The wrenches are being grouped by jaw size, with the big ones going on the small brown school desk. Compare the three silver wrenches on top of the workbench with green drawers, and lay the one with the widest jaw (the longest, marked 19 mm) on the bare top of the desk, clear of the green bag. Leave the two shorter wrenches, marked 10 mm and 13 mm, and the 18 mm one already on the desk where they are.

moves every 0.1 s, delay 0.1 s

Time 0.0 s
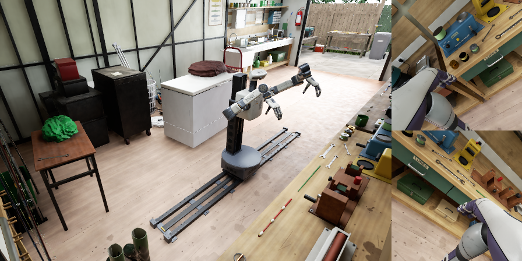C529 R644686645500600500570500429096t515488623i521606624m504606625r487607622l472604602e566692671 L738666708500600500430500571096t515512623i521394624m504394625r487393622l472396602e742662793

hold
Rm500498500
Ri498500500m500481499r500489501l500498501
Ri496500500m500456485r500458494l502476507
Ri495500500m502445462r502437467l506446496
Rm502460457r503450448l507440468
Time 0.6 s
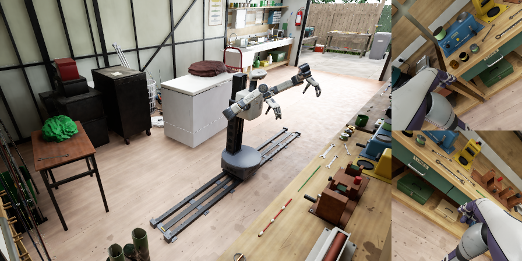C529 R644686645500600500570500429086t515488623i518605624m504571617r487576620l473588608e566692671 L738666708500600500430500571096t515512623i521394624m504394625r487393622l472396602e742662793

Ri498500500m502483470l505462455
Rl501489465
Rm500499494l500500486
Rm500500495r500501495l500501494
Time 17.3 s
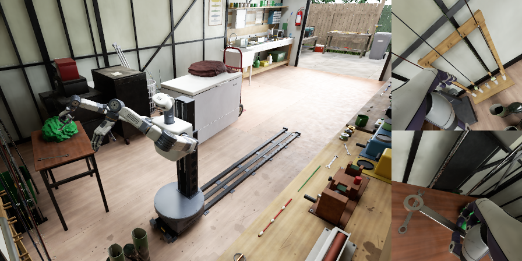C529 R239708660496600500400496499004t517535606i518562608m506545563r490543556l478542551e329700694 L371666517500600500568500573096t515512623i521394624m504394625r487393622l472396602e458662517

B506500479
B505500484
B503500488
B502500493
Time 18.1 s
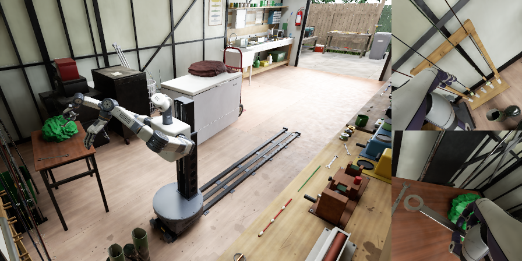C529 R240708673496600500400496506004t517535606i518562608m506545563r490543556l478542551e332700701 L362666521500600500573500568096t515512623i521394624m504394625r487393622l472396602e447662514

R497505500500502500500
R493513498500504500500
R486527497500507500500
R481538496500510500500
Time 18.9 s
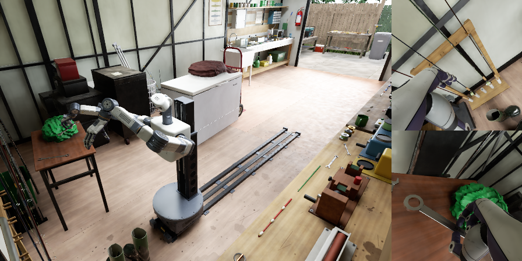C529 R230729671497600501403497525004t517535606i518562608m506545563r490543556l478542551e329704697 L362666521500600500573500568096t515512623i521394624m504394625r487393622l472396602e447662514

R489551498500512501500
R491550498500512500500
R493548499500512500500
R495543499500511500500
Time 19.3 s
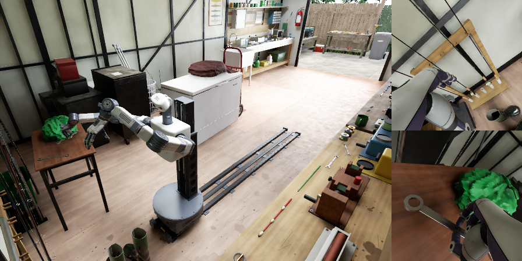C529 R226749670497600501408497540004t517535606i518562608m506545563r490543556l478542551e327709693 L362666521500600500573500568096t515512623i521394624m504394625r487393622l472396602e447662514

R497536500500509500500
R499528500500507500500
R500519500501505500500
R500511500501503500500
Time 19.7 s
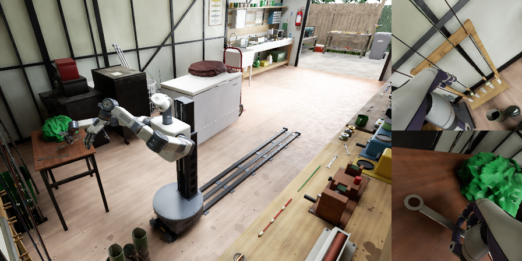C529 R225763670497600501414497551004t517535606i518562608m506545563r490543556l478542551e325713688 L362666521500600500573500568096t515512623i521394624m504394625r487393622l472396602e447662514

R500505500500502500500
hold
hold
hold
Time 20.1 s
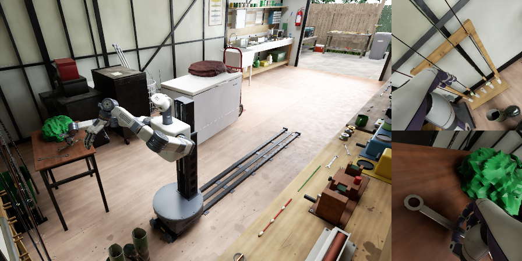C529 R225765670497600502415497553004t517535606i518562608m506545563r490543556l478542551e325714687 L362666521500600500573500568096t515512623i521394624m504394625r487393622l472396602e447662514

hold
hold
R500501500
R500504500
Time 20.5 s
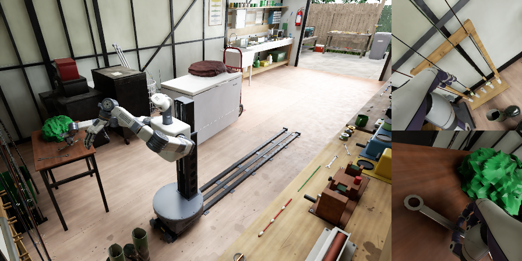C529 R225765670497600502415497553004t517535606i518562608m506545563r490543556l478542551e325714687 L362666521500600500573500568096t515512623i521394624m504394625r487393622l472396602e447662514

R500506500
R500506500
R500506500
R501505500
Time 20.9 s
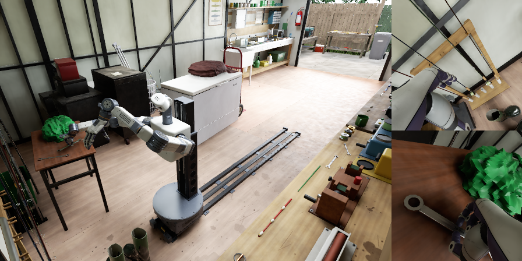C529 R225767670497600502415497553004t517535606i518562608m506545563r490543556l478542551e325715687 L362666521500600500573500568096t515512623i521394624m504394625r487393622l472396602e447662514

R501505500
R500505500
R500506500
R500506499
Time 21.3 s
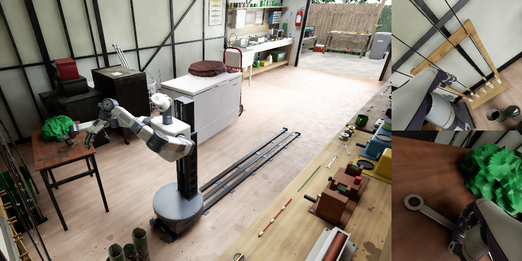C529 R225769670497600502415497553004t517535606i518562608m506545563r490543556l478542551e325716687 L362666521500600500573500568096t515512623i521394624m504394625r487393622l472396602e447662514

R500499500
R500499500
hold
hold
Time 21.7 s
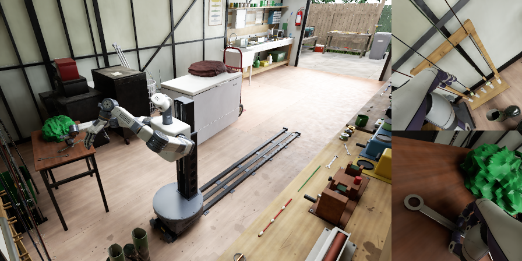C529 R225769670497600502415497553004t517535606i518562608m506545563r490543556l478542551e325716687 L362666521500600500573500568096t515512623i521394624m504394625r487393622l472396602e447662514

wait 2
R500500500t501505497i501494497
Rt500500501i500499500
Rt500498500i500502500
Rt500495501i500505500
Rt499491500i499508500m500499503r500499502l500499502
Ri499505500m500499506r500500504l500499504
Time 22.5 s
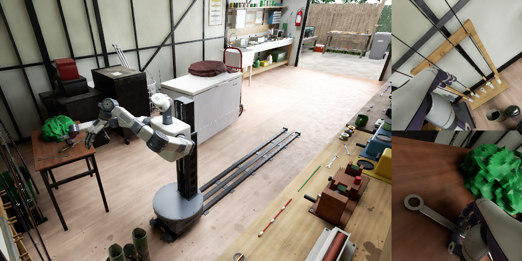C529 R225769670497600502415497553007t517533606i518565608m506545563r490543556l478542551e325716687 L362666521500600500573500568096t515512623i521394624m504394625r487393622l472396602e447662514

Rt500494500r500499504l500499503
Rm500500506r500497504l501498503
R500498500m500500505r500497504l501498503
R500493500m500499505r500498504l501499503
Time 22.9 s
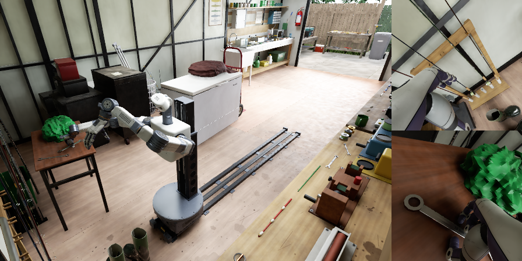C529 R225769670497600502415497553017t517525606i517570608m506544569r490541561l478540555e325716687 L362666521500600500573500568096t515512623i521394624m504394625r487393622l472396602e447662514

R501484500r500500502
R502474500r500500502l500500502
R505465499
R508458498r500500502
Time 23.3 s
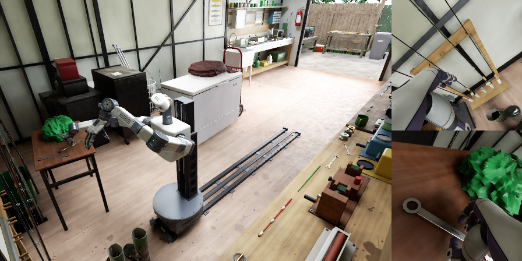C529 R225764670497600502415497553017t517525606i517570608m506543574r490540564l479539558e325714688 L362666521500600500573500568096t515512623i521394624m504394625r487393622l472396602e447662514

R515456497r500501501
R522458496
R525467495
R522479496
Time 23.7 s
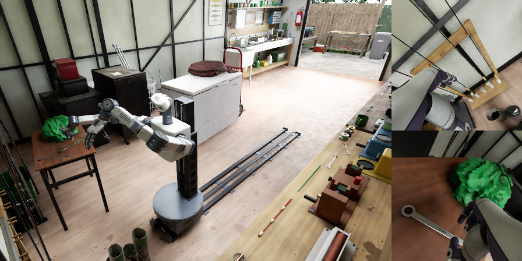C529 R230747669497600502415496553017t517525606i517570608m506543574r490540566l479539559e327709693 L362666521500600500573500568096t515512623i521394624m504394625r487393622l472396602e447662514

R516490498
R508497499
hold
hold
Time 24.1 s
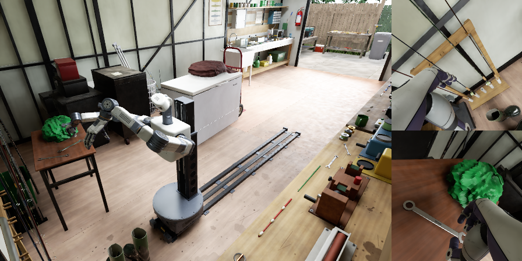C529 R237742668497600502415496553017t517525606i517570608m506543574r490540566l479539559e330708698 L362666521500600500573500568096t515512623i521394624m504394625r487393622l472396602e447662514

hold
hold
hold
hold
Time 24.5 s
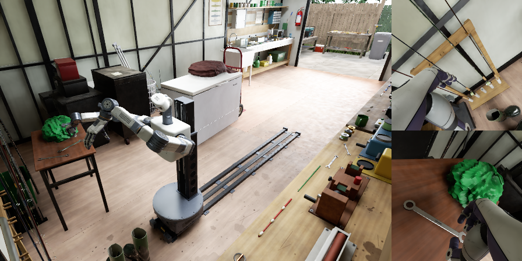C529 R237742668497600502415497553017t517525606i517570608m506543574r490540566l479539559e330708698 L362666521500600500573500568096t515512623i521394624m504394625r487393622l472396602e447662514

hold
hold
hold
hold
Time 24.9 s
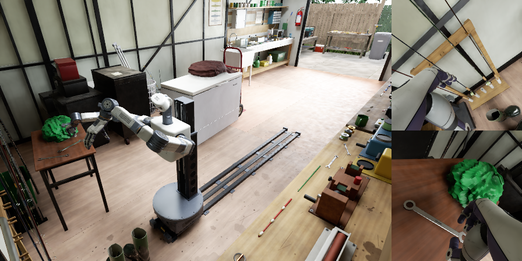C529 R237742668497600502415497553017t517525606i517570608m506543574r490540566l479539559e330708698 L362666521500600500573500568096t515512623i521394624m504394625r487393622l472396602e447662514

done
